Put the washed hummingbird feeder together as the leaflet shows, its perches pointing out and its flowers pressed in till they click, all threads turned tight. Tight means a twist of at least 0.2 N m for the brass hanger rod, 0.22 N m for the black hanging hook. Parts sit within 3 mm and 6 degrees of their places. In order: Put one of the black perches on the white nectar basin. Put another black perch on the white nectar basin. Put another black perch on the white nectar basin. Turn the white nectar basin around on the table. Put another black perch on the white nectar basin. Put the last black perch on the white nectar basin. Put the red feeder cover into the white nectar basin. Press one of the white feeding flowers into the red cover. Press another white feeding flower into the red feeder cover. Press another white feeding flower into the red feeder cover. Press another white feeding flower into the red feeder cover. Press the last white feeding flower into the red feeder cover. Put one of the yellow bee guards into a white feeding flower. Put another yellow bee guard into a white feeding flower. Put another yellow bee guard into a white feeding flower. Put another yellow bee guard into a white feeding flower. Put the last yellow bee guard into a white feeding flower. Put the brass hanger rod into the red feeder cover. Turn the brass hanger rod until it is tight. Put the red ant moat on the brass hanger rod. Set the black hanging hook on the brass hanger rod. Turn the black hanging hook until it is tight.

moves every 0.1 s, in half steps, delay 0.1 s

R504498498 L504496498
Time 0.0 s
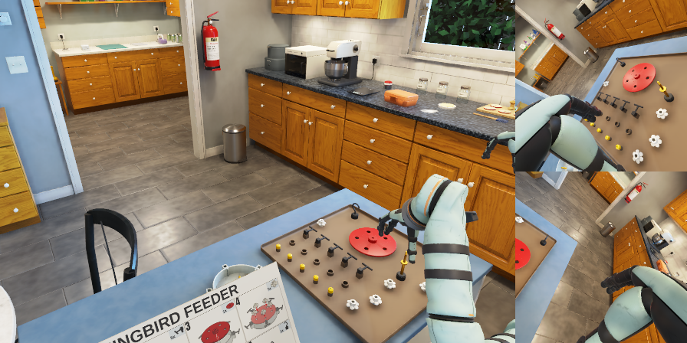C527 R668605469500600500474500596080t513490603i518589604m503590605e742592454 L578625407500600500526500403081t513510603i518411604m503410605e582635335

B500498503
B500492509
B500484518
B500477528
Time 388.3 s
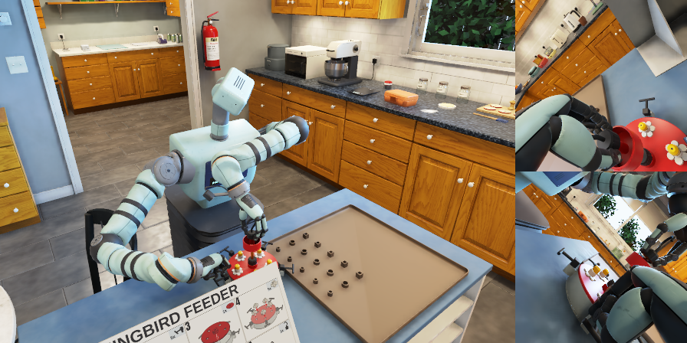C527 R475677440533591527570458558000t518537568i515540604m505537563e390664455 L497649450500600500418500557021t513481605i520447606m506447606e530596517

Lm500502498
Ri500501500 Lt501491498
Li499505499
L500496503500506500500
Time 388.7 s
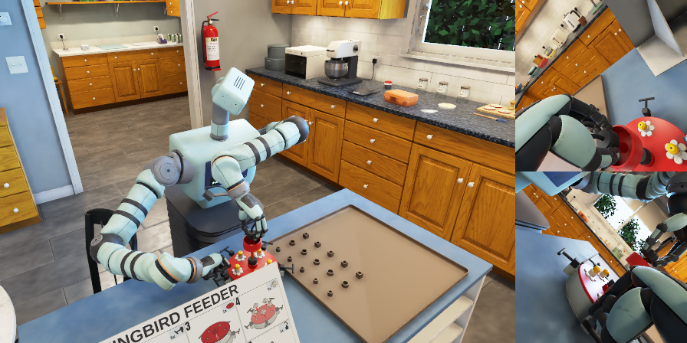C527 R475677440533591527570458558000t518537568i515539604m505537563e390664455 L496649450500600500418500557019t513478604i521447605m506446605e530596517

L500498503500536500500m499504499e541526498
Ri499500500 L500498503500570500500t501491498
L502496504500584500500t500491498
Ri500501501 L500498503500586500500t499490497i499506498m500504498
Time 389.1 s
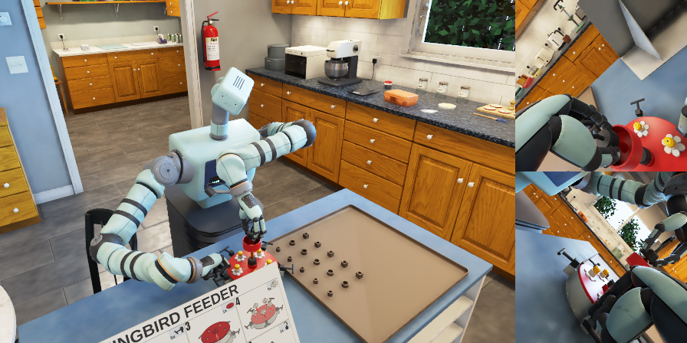C527 R475677440533591527570458558000t518537568i515538604m505537563e390663455 L496649450500600500443500582019t514478604i520447606m505447605e543604518

Ri500502501 L500498503500586500500t499489497m500505498
L500496503499586502500
L499496502499586502500t498489497
L500498503500586500500
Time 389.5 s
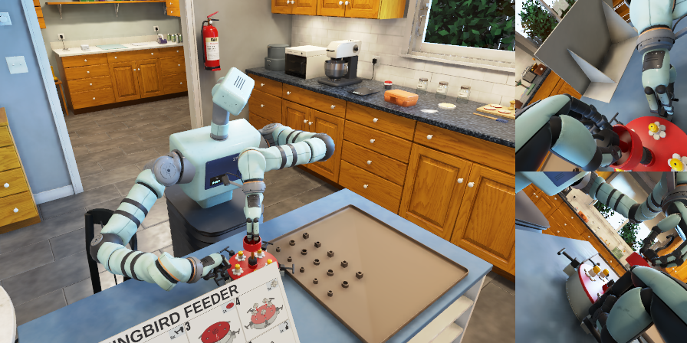C527 R475677440533591527570458558000t518537568i515540605m505537563e390663455 L496650450500600500505500600018t514478604i521447605m505447605e556618520

L500498503500586500500
L500496503499586502500
L500498503500586503500
L500498503502586501500
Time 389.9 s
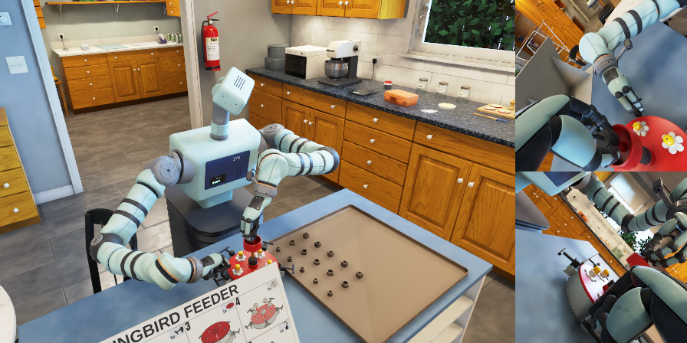C527 R475677440533591527570458558000t518537568i515540605m505537563e390663455 L496650450500600500565500576018t514477604i521447605m505447605e556628520

L499498502500586500500
L499498502500586500500
L499498504500586500500
L498498503500580500500
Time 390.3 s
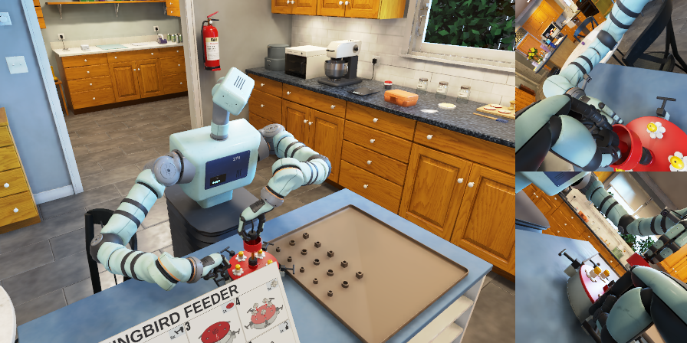C527 R475677440533591527570458558000t518537568i515540605m505537563e390663455 L496650450500600500598500521018t514477604i521447605m505447605e545629514

L498498503498550499500
Lt498490497m501505498
hold
hold
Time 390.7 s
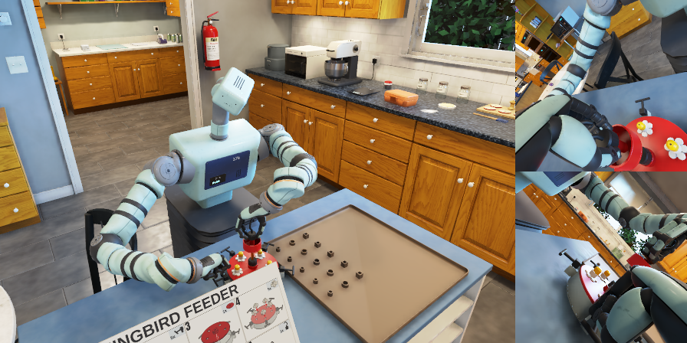C527 R475677440533591527570458558000t518537568i515540605m505537563e390663455 L496650449500600500600500490018t513478604i521448605m505447605e538626511

hold
Lt499492499i499504499m500504499
Lt500497500i500501500m500501500
Lt500501500i500499500m500499500
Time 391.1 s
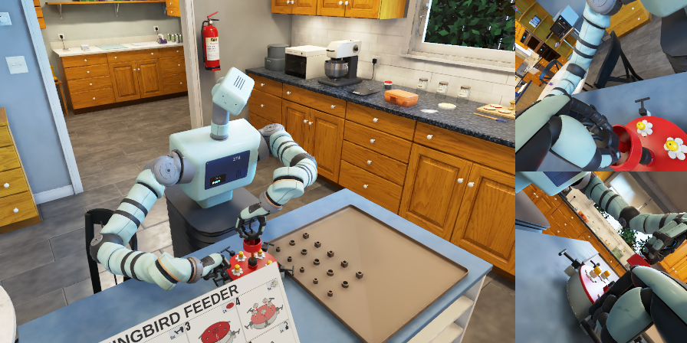C527 R475677440533591527570458558000t518537568i515540605m505537563e390663455 L496650449500600500600500491019t513478604i521447605m506446605e538626511

Li500499500m500499500
Lt500502500i500498500m500498500
Lt500502500i500497500m500498500
Lt500506500i500493500m500493500
Lt500507500i500490500m500491500
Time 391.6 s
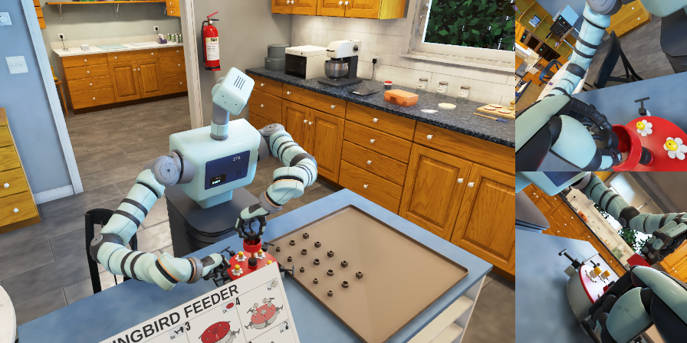C527 R475677440533591527570458558000t518537568i515540605m505537563e390663455 L496650449500600500600500491026t513482604i521443605m506442605e538626511

Lt500504500
Lt500502500
Li499499500
hold
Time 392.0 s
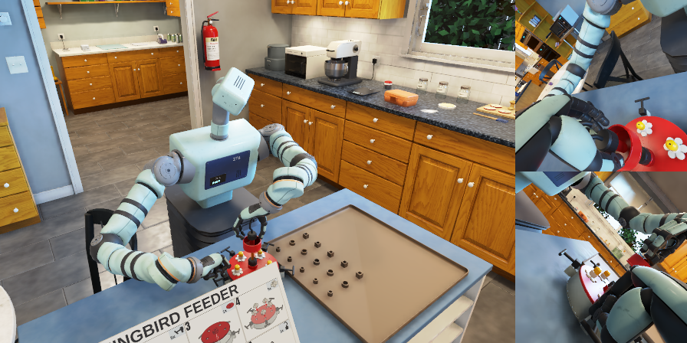C527 R475677440533591527570458558000t518537568i515540605m505537563e390663455 L496650449500600500600500491038t513486604i520435605m506435605e538626511

L502496504500494500500
L504496505500458500500
L504496508500420500500
L504496508500406500500
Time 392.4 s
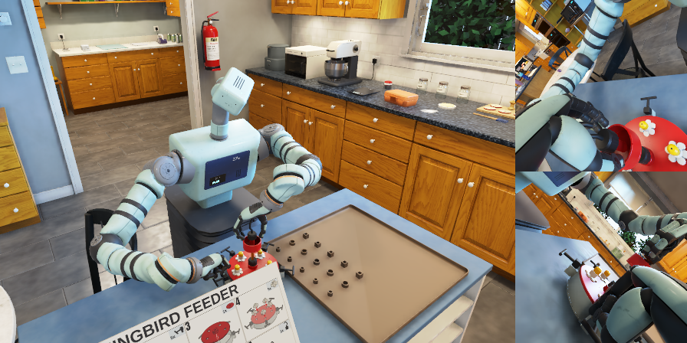C527 R475677440533591527570458558000t518537568i515540605m505537563e390663455 L496650450501600500598499522038t513486604i520436605m506435605e547629515

L502496507499402502500e560504530
L499498504499402502500
L498498503499402502500
L499496502499404502500
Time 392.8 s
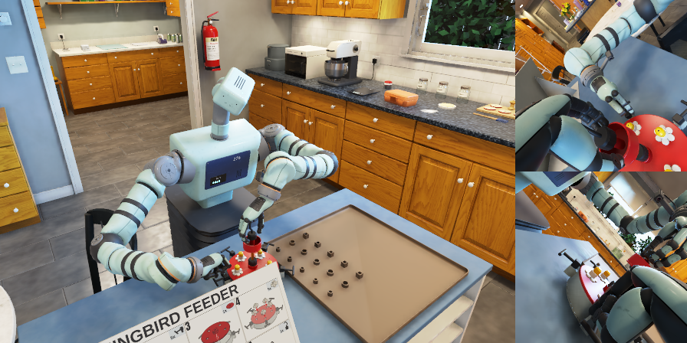C527 R475677440533591527570458558000t518537568i515540605m505537563e390663455 L496650450501600501556499583038t513486604i520436605m506435605e558625521

L500494503499404502500
L500496503499402502500
L498496503499402502500
L498496503499402502500
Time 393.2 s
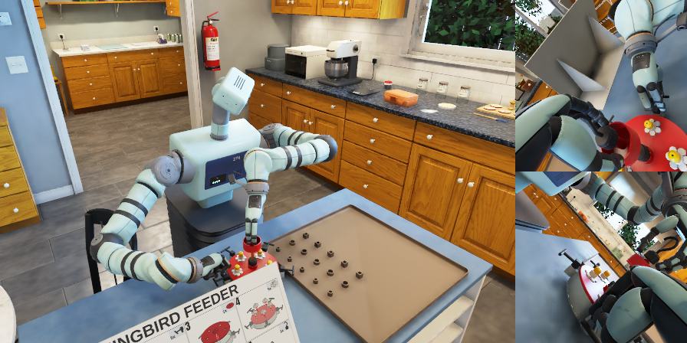C527 R475677440533591527570458558000t518537568i515540605m505537563e390663455 L496650450500600500485500599038t513486604i520436605m506435605e552610520

L500496503500402500500
L500496503501402498500
L499496504500408500500
L499494504500442500500
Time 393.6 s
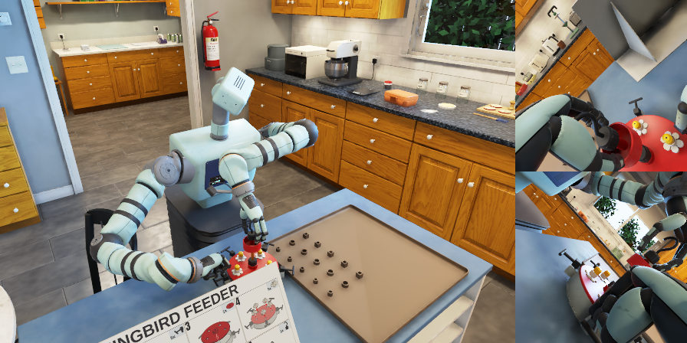C527 R475677440533591527570458558000t518537568i515540605m505537563e390663455 L496650450500600500420500560038t513486604i520436605m506435605e533597517

L499494504500480500500
hold
hold
hold
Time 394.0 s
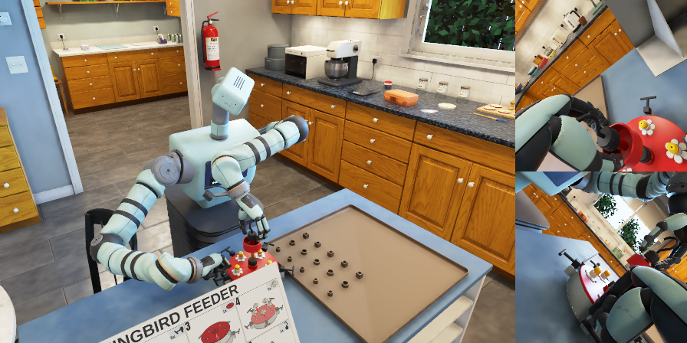C527 R475677440533591527570458558000t518537568i515540605m505537563e390663455 L497650450500600500418500557038t513486604i520436605m506435605e530596517

hold
Lt500497500i500503500m500503500
Lt500495500i500505500m500505500
Lt500495500i500505500m500505500
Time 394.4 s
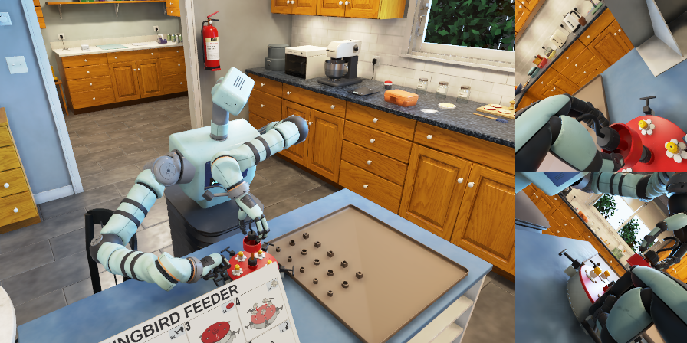C527 R475677440533591527570458558000t518537568i515540605m505537563e390663455 L496650450500600500418500557034t513484604i520438605m506437605e530596517

Lt500496500i500505500m500505500
Lt500496500i500505500m500505500
Lt500496500i500505500m500505500
Lt500496500i500505500m500506500
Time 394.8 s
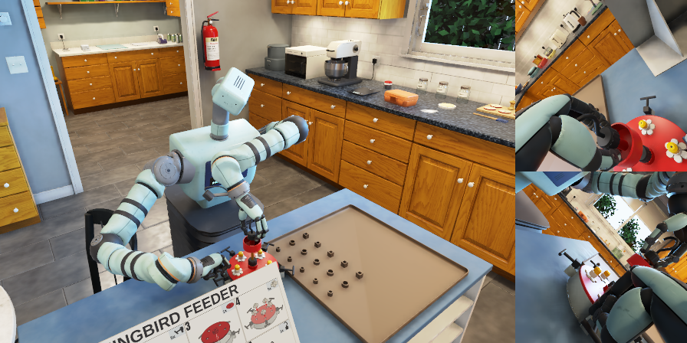C527 R475677440533591527570458558000t518537568i515540605m505537563e390663455 L496650450500600500418500557023t513479604i520443606m506444605e530596517

Lt500496500i500500499m500506500
Lt500496500i500499500m500506500
Lt500497499i500504499m499501499
Lt500493498i500506499m499503498
hold
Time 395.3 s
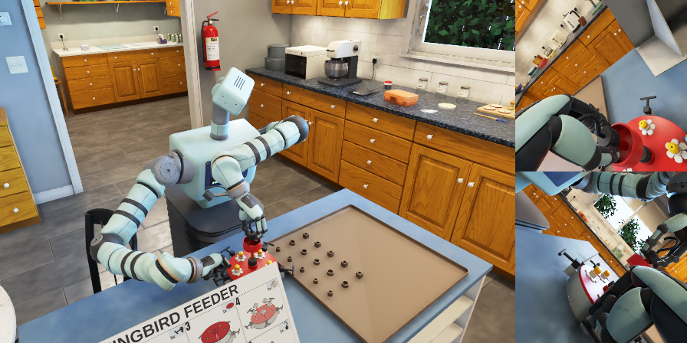C527 R475677440533591527570458558000t518537568i515540605m505537563e390663455 L496650450500600500418500557018t513477604i520445605m505447605e530596517

Lt500492498i499506499m500504498
hold
L500498503500506500500
L500498503500536500500
L500498503500568500500m500504499e574542501
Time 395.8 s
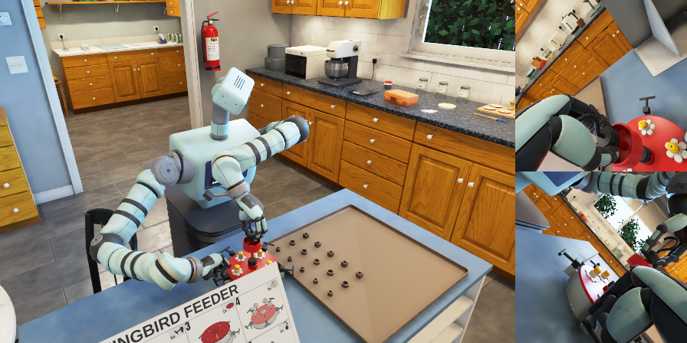C527 R475677440533591527570458558000t518537568i515540605m505537563e390663455 L496650450500600500425500566018t513477604i520445606m505447605e533597517

L500498503500584500500t501491498
L500498503500586500500t501490497i499507498m500505498
L500498503500586500500
L499498504500586500500i499508498
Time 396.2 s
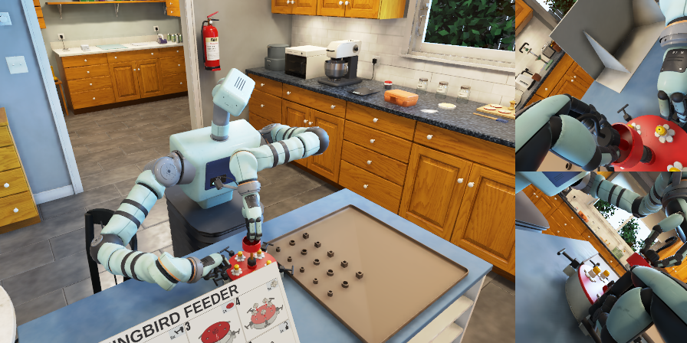C527 R475677440533591527570458558000t518537568i515540605m505537563e390664455 L496650450500600500480500598017t514477604i520445606m505448605e550610519

Ri499501500 L499498504500586500500
L499498502499586502500t500489497i499507498
L500498503499586502500
L500498503500586500500
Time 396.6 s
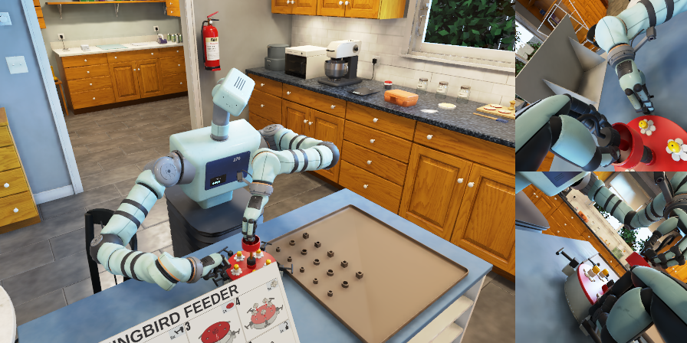C527 R475677440533591527570458558000t518537568i515539604m505537563e390664455 L496650450500600500544500590017t513477604i520445606m506448605e558623521

L500498503500586500500
L500498503500586500500
Ri499503501 L500498503500586500500
Ri500502501 L500498503498586499500
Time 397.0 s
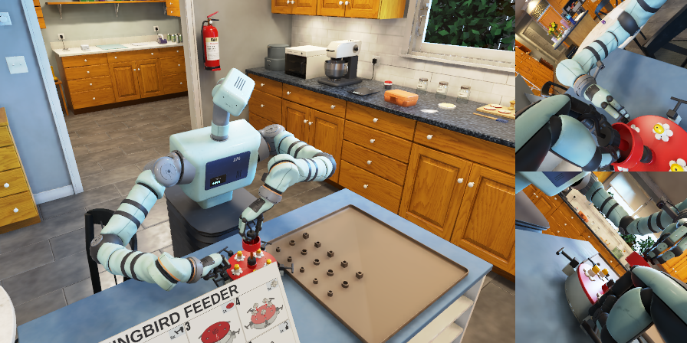C527 R475677440533591527570458558000t518537568i515539604m505537563e390664455 L496650449500600501590500544017t514477604i520445606m506448605e552630517

L500498503498586499500
L500498503498580499500
L499498504498548499500
Ri500499500 L499498504500516497500
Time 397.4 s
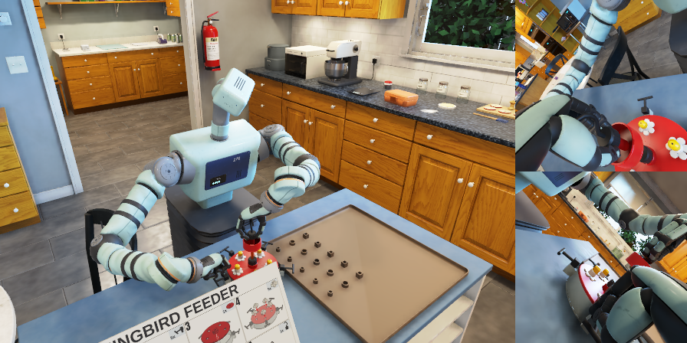C527 R475677440533591527570458558000t518537568i515541605m505537563e390664455 L496650449499600500600501492017t514477604i520445606m506448605e538627512

Lt499490498m500503499
hold
Lt499492498i499505499
Lt500497500i500502500m500501500
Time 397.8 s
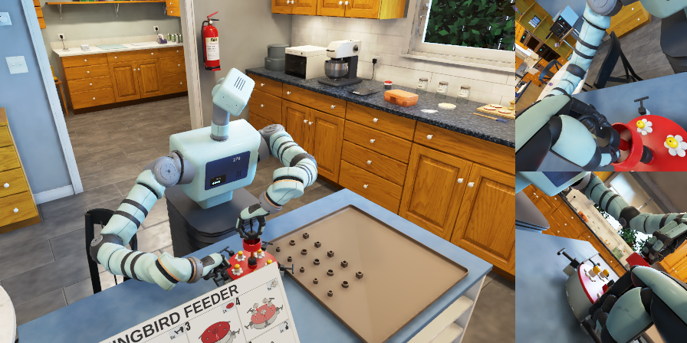C527 R475677440533591527570458558000t518537568i515540605m505537563e390664455 L496650449500600500600500490018t513477604i520445606m506448605e537626511

Lt501500500i500499500m500499500
Lt501501500i500499500
Lt500502500i500498500m500498500
Lt500502500i500498500m500497500
Lt500506500i500494500m500492500
Lt500507500i500492500m500490500
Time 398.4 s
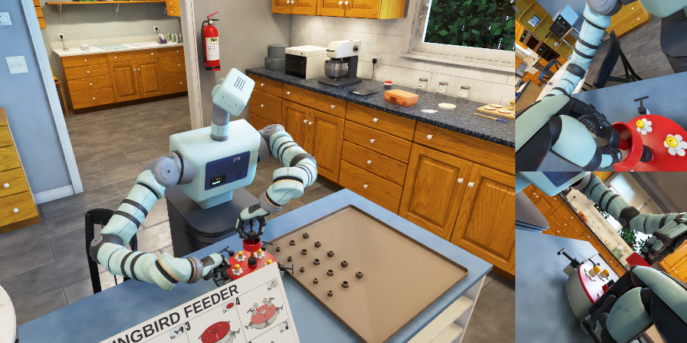C527 R475677440533591527570458558000t518537568i515540605m505537563e390664455 L496650449500600500600500491023t513480605i520442606m506445605e537626511

hold
hold
Lt499501500
hold
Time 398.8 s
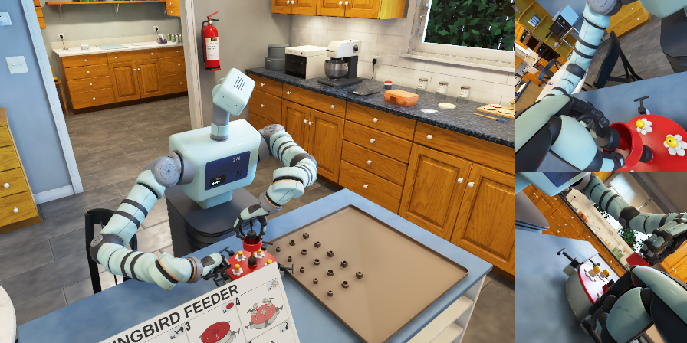C527 R475677440533591527570458558000t518537568i515540605m505537563e390664455 L496650449500600500600500491038t513486605i520435606m506436605e537626511

L501496506500494500500
L502496507500458500500
L504496508500420500500
L506498509499404502500
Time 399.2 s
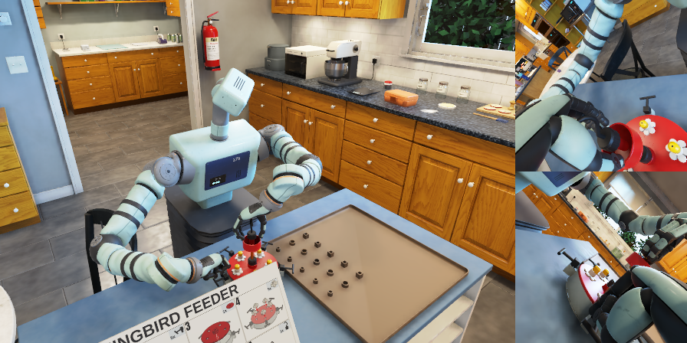C527 R475677440533591527570458558000t518537568i515540605m505537563e390664455 L496650450501600501595499531038t512486605i520435606m506435605e547629515

L502498507499402502500
L499496504499402502500e541482525
L499496502499402502500
L498496503499404502500
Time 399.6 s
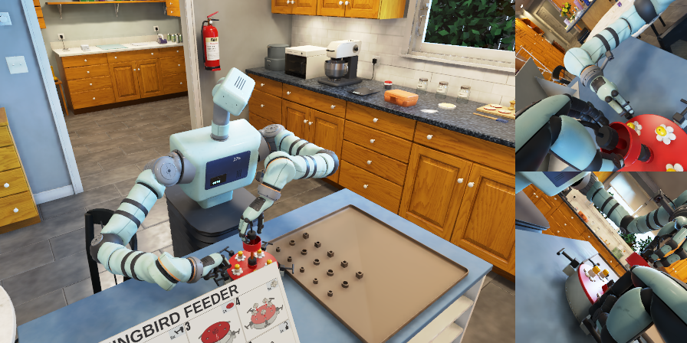C527 R475677440533591527570458558000t518537568i515540605m505537563e390663455 L496650450501600501556499583038t512486605i520435606m506435605e558624521

L499498504499404502500
L500496503499402502500
L499496502499402502500
L499496502500402500500
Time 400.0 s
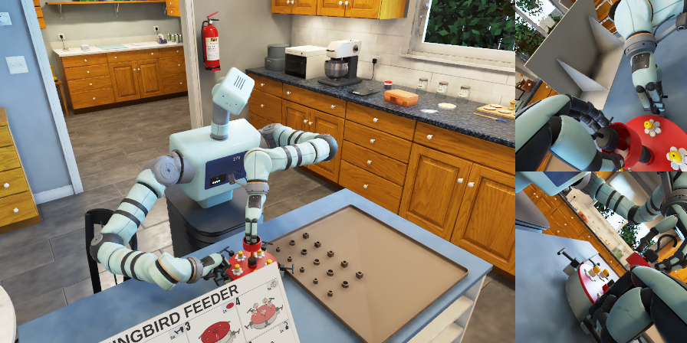C527 R475677440533591527570458558000t518537568i515540605m505537563e390663455 L496650450500600500485500599038t512486605i520435606m506435605e552609520

L500496503500402500500
L500496503500402500500
L499496504500408500500
L499494504500442500500
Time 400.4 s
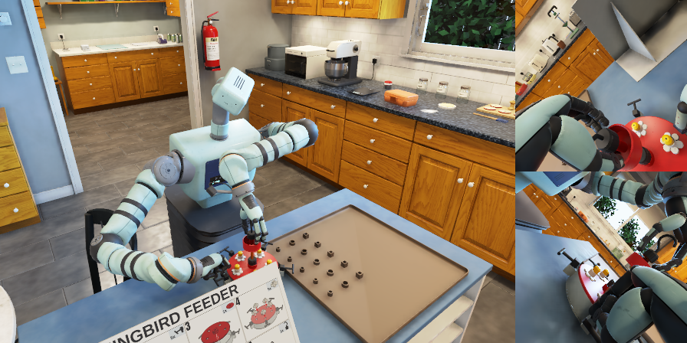C527 R475677440533591527570458558000t518537568i515540605m505537563e390663455 L496650450499600500423500564038t512486605i520435606m506435605e532597517

L499494504501480498500
hold
L502496504500500500500
hold
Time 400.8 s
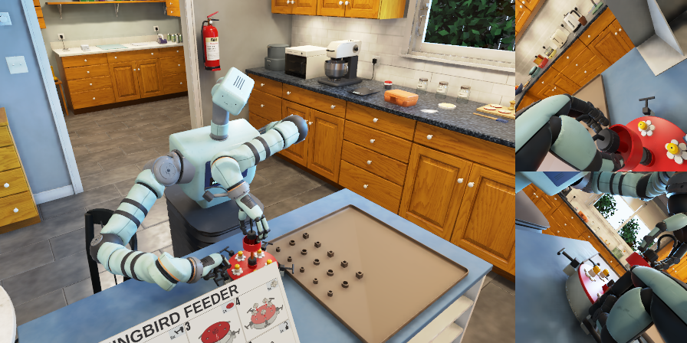C527 R475677440533591527570458558000t518537568i515540604m505537563e390663455 L497650450500600500417500557038t512486605i520435606m506435605e529596517

hold
Lt500496500i500505500m500503500
Lt500494500i500507500m500505500
Li500507500m500505500
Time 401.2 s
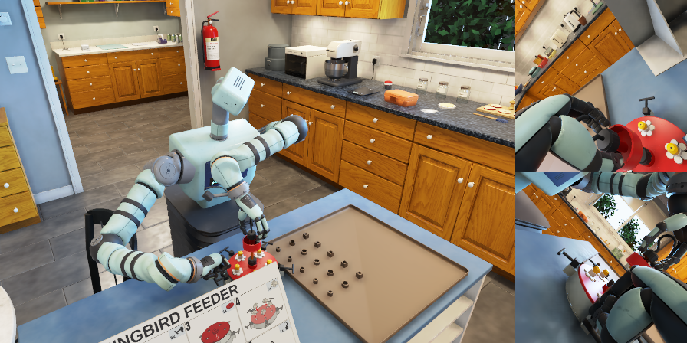C527 R475677440533591527570458558000t518537568i515540605m505537563e390663455 L496650450500600500418500557032t512483605i520439606m506438605e529596517

Lt500495500i500507500m500505500
Lt500495500i500507500m500505500
Lt500500499i500507500m500505500
L500498503t500501500i500507500m500505500
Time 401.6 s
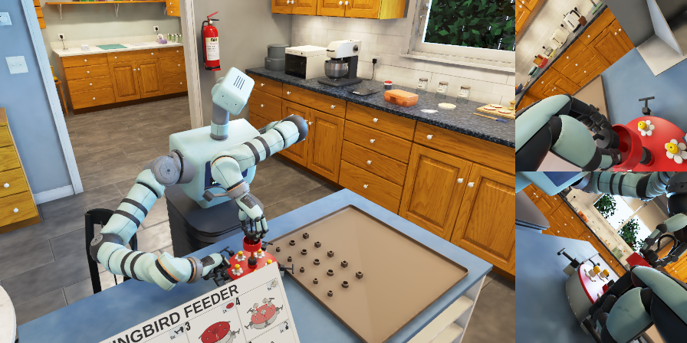C527 R475677440533591527570458558000t518537568i515540604m505537563e390663455 L496650450500600500418500557022t512480605i521446606m506444605e529596517

Li499502499m500505500
Li499501499m500505500
Lm500503500
Lt501494499i499507499m500501499
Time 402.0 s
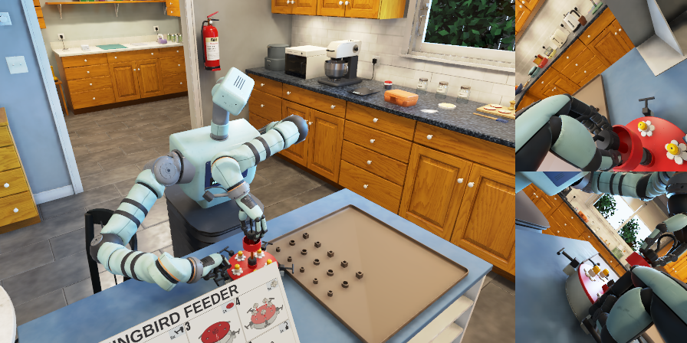C527 R475677440533591527570458558000t518537568i515540604m505537563e390663455 L496650450500600500418500557021t512482605i520447606m506448606e529596517

Ri500501500 Lt501490498i499509498m499503498
Li499508498
Ri500499500
Ri499500500 L499496504500506500500
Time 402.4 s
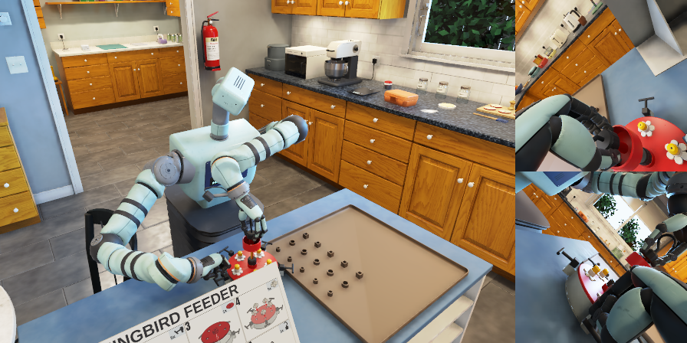C527 R475677440533591527570458558000t518537568i515540604m505537563e390663455 L496650450500600500418500557019t512480605i520449606m505448605e529596517

L499496504500536500500
Ri500499500 L500498503500570500500
Ri500499500 L502498504500584500500
L502498504499586502500
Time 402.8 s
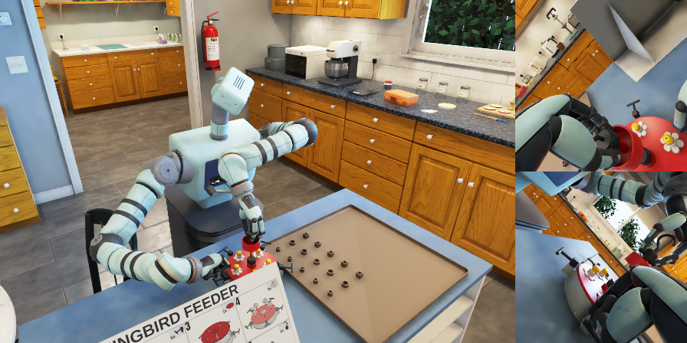C527 R475677440533591527570458558000t518537568i515539604m505537563e390663455 L496650450500600500450500586019t513480605i520449606m505449605e542601518

Ri500501500 L500498503499586502500t499489498i499508498
L500498503500586500500t499488497m500503498
L500498503500586500500i499509497e545576506
L502498501500586500500i498509497
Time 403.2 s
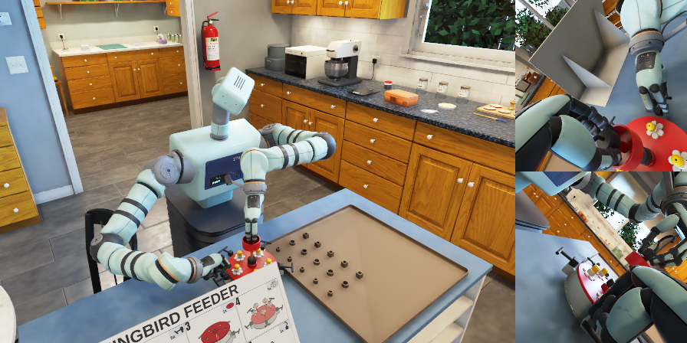C527 R475677440533591527570458558000t518537568i515538604m505537563e390663455 L496650450501600500513500599018t512480605i521449606m505449604e555616521

Ri500501500 L502498501500586500500
L500498503500586503500m500503499
Ri500501500 L500498503500586503500
Ri500501500 L502498501500586500500
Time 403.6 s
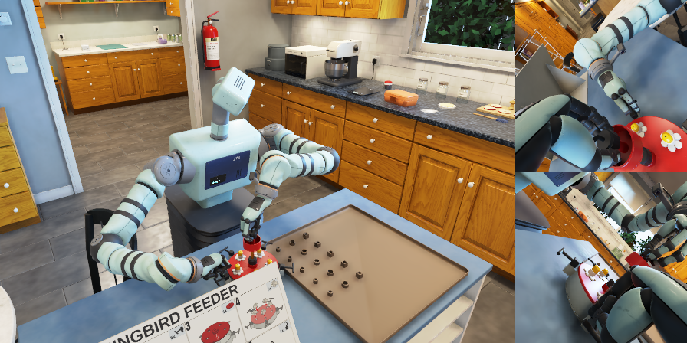C527 R475677440533591527570458558000t518537568i515538604m505537563e390663455 L496650450500600500571500571018t512480604i520449606m505449604e557627520

Ri499503501 L502498501500584500500
L500498503500584500500
Ri500501501 L498498503500586500500
Ri500501500 L498498503500580500500
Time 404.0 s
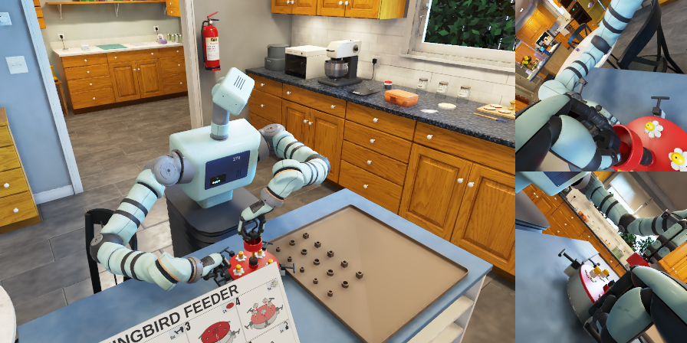C527 R475677440533591527570458558000t518537568i515539604m505537563e390663455 L496650449500600500599500513018t512480604i520449606m505449604e545628514

Ri500501500 L498498503500550500500
L499498504
Ri500499500 Lt499490498m501502500
Lt500489497
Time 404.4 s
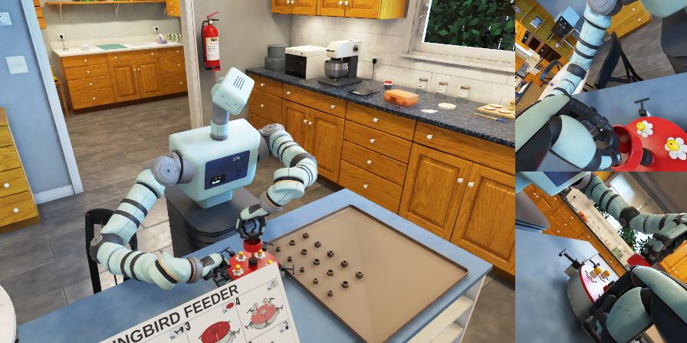C527 R475677440533591527570458558000t518537568i515540604m505537563e390663455 L496650449499600500600501491018t512480604i520449606m505449605e538626512

Ri500499500 Lt500493499i499506499m500501500
Ri500501500 Lt500498500i500502500
Lt500501500i500499500m499500499
Lt501501500m500499500
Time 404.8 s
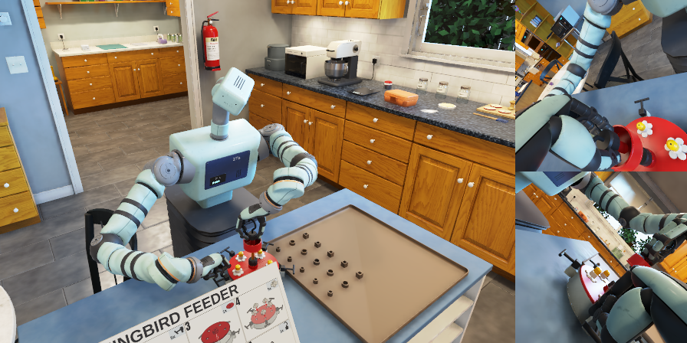C527 R475677440533591527570458558000t518537568i515538604m505537563e390663455 L496650449500600500600500491021t512482605i521448607m505448605e538626512

Lt501502500i500498500m500498500
Ri500501501 Li500497500m500497500
Lt500505500i500493499m500493500
Lt500507500i499487499m500489500
Ri499501500 Lt501504500i499490499
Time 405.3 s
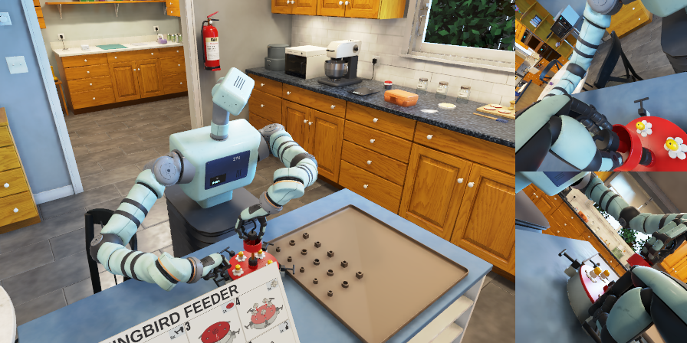C527 R475677440533591527570458558000t518537568i515539604m505537563e390663455 L496650449500600500600500491032t512486605i520441606m505441605e538626512

Lt501501500
Lt501499500
Lt500499500
L501496506500494500500
L505496504500460500500
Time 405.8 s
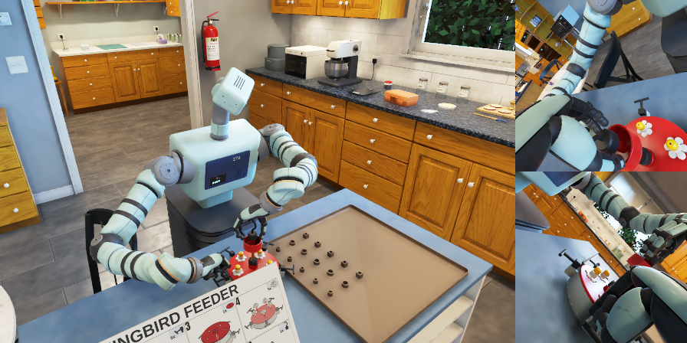C527 R475677440533591527570458558000t518537568i515540604m505537563e390663455 L496650449500600500600500492039t513487605i520435605m505436605e539626512

L509498504500422500500
L508498506500404500500
L504496505500400500500
L499496504499402502500
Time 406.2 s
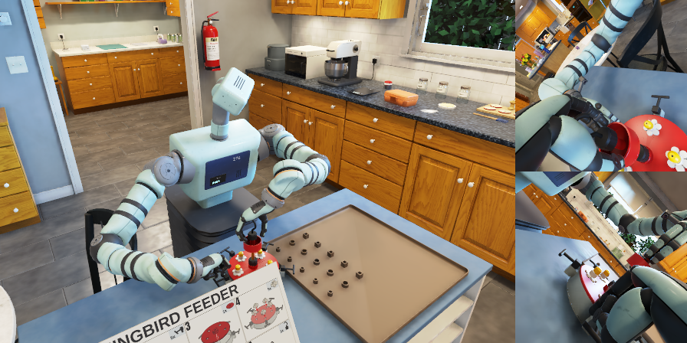C527 R475677440533591527570458558000t518537568i515540604m505537563e390663455 L497650450501600501583499556039t513487605i520435605m505436605e555628519

L498496503499402502500e526468519
L499496502499404502500
L500496503499402502500
L500498503499402502500
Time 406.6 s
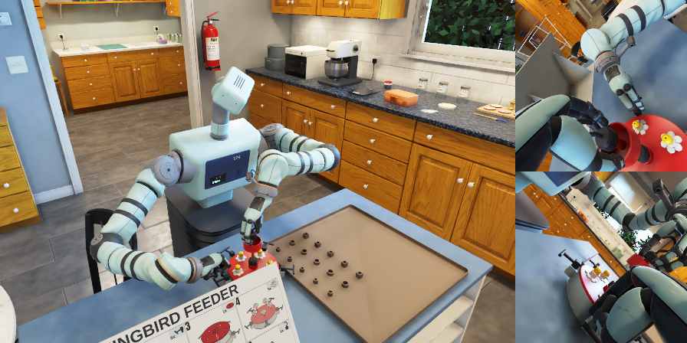C527 R475677440533591527570458558000t518537568i515540604m505537563e390663456 L497650450500600501531499595039t513487605i520435605m505436605e557617521

L500496503500402500500
L499496504500402500500
L498496503500402500500
L500496503500402500500
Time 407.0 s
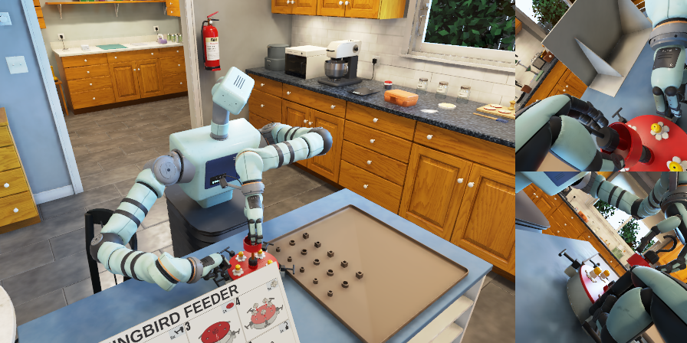C527 R475677440533591527570458558000t518537568i515540604m505537563e390663455 L497650450499600500458499591039t513487605i520435605m505436605e543602519

L500496503501408498500
L499494504500442497500
hold
hold
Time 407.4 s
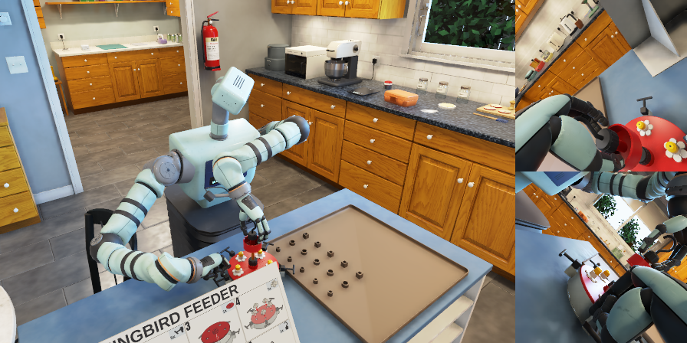C527 R475677440533591527570458558000t518537568i515540604m505537563e390663455 L497650449500600500418500557039t513487605i520435605m505436605e529596517

hold
Lt500497500i500503500m500502500
Lt500495500i500505500m500504500
Lt500495500m500504500
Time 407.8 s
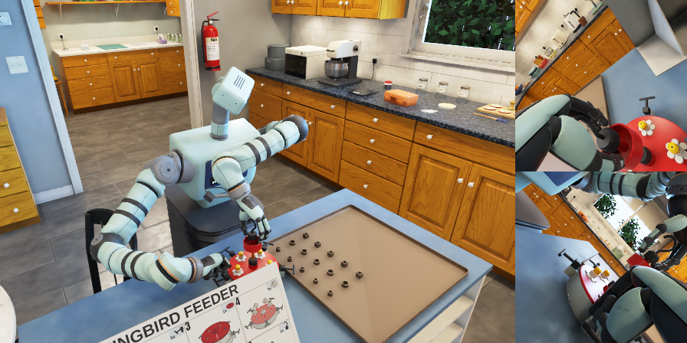C527 R475677440533591527570458558000t518537568i515540604m505537563e390663455 L497650450500600500418500557036t513485605i520436605m505437605e529596517

Lt500495500i500505500m500504500
Lt500495500i500505500m500504500
Lt500495500i500505500m500504500
Lt500495500i500505500m500504501
